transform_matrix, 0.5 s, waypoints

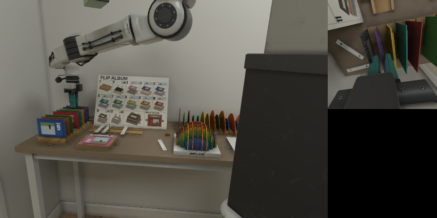R 938 223 101, -2 1 -100, -84 55 3, 16. Base. Camera -217 330 372, 84 -49 -25, -49 -87 4
matrix: -0.548 -0.836 -0.024 0.938 -0.836 0.548 0.013 0.223 0.003 0.027 -1.000 0.101; gripper: 0.016
base: 0.000 0.000 0.000

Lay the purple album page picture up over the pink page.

matrix: -0.547 -0.837 -0.022 0.938 -0.837 0.547 0.014 0.223 0.000 0.026 -1.000 0.072
